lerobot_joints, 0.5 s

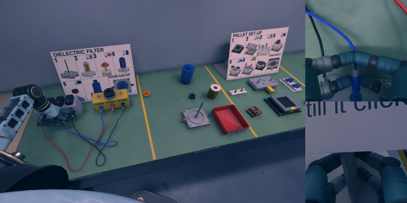R joints -51 11 65 123 150 46 18, 104 -746 309, 7 -100 -2, -85 -5 -52, 0, tips 19 -9 130, 19 4 130, -19 7 131, -19 -5 131. L joints -11 53 19 74 62 -90 -89, 330 565 37, -2 -17 -99, -44 89 -14, 0, tips 19 4 110, 19 -7 110, -19 -12 107, -19 12 108. Torso joints 850. Base. Camera 123 20 663, 59 17 -79, 28 -96 0
{"right_j1.pos": -51.0, "right_j2.pos": 10.8, "right_j3.pos": 65.4, "right_j4.pos": 123.4, "right_j5.pos": 150.2, "right_j6.pos": 46.5, "right_j7.pos": 17.7, "right_grip.pos": 0, "right_thumb_x.pos": 18.5, "right_thumb_y.pos": -8.7, "right_thumb_z.pos": 130.2, "right_index_x.pos": 18.6, "right_index_y.pos": 4.0, "right_index_z.pos": 130.5, "right_middle_x.pos": -18.6, "right_middle_y.pos": 7.2, "right_middle_z.pos": 130.6, "right_ring_x.pos": -18.6, "right_ring_y.pos": -5.3, "right_ring_z.pos": 130.7, "left_j1.pos": -10.7, "left_j2.pos": 52.6, "left_j3.pos": 19.1, "left_j4.pos": 74.4, "left_j5.pos": 61.7, "left_j6.pos": -90.1, "left_j7.pos": -88.5, "left_grip.pos": 0, "left_thumb_x.pos": 18.6, "left_thumb_y.pos": 3.6, "left_thumb_z.pos": 110.0, "left_index_x.pos": 18.6, "left_index_y.pos": -6.9, "left_index_z.pos": 110.5, "left_middle_x.pos": -18.6, "left_middle_y.pos": -12.1, "left_middle_z.pos": 107.3, "left_ring_x.pos": -18.6, "left_ring_y.pos": 11.9, "left_ring_z.pos": 107.8, "t1.pos": 849.9, "forward.pos": 0.0, "left.pos": 0.0, "turn_left.pos": 0.0}

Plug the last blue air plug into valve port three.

{"right_j1.pos": -50.7, "right_j2.pos": 10.6, "right_j3.pos": 65.4, "right_j4.pos": 123.5, "right_j5.pos": 149.8, "right_j6.pos": 46.3, "right_j7.pos": 18.1, "right_grip.pos": 0, "right_thumb_x.pos": 18.8, "right_thumb_y.pos": 13.5, "right_thumb_z.pos": 117.2, "right_index_x.pos": 18.6, "right_index_y.pos": -22.9, "right_index_z.pos": 111.6, "right_middle_x.pos": -18.6, "right_middle_y.pos": -26.7, "right_middle_z.pos": 106.1, "right_ring_x.pos": -18.6, "right_ring_y.pos": 22.8, "right_ring_z.pos": 111.7, "left_j1.pos": -6.4, "left_j2.pos": 53.2, "left_j3.pos": 16.1, "left_j4.pos": 70.9, "left_j5.pos": 61.4, "left_j6.pos": -90.0, "left_j7.pos": -89.5, "left_grip.pos": 0, "left_thumb_x.pos": 18.6, "left_thumb_y.pos": -3.1, "left_thumb_z.pos": 104.9, "left_index_x.pos": 18.6, "left_index_y.pos": 3.0, "left_index_z.pos": 103.2, "left_middle_x.pos": -18.6, "left_middle_y.pos": -6.2, "left_middle_z.pos": 104.0, "left_ring_x.pos": -18.6, "left_ring_y.pos": 6.1, "left_ring_z.pos": 104.1, "t1.pos": 850.0, "forward.pos": 0.1, "left.pos": -0.1, "turn_left.pos": 0.0}
